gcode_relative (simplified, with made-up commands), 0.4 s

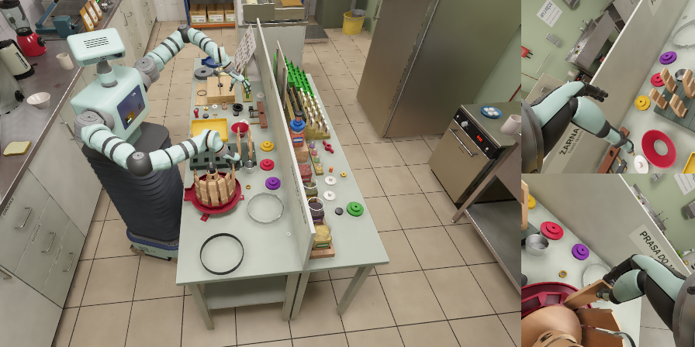R 591 -91 226, -7 -2 -100, 96 25 -7, 5, tips 13 29 105, 18 46 106, 4 49 105. L 493 345 343, 0 0 -100, -100 0 0, 81, tips 13 10 103, 18 -89 104, 3 -90 105. Base. Camera 937 -976 1221, -16 65 -74, 97 24 0

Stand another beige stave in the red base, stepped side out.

T1 G91 G1 X-14.0 Y-8.4 Z-11.2 A2.0 B-4.2 C0.0 S0.0
T2 G91 G1 X-0.2 Y-0.4 Z0.2
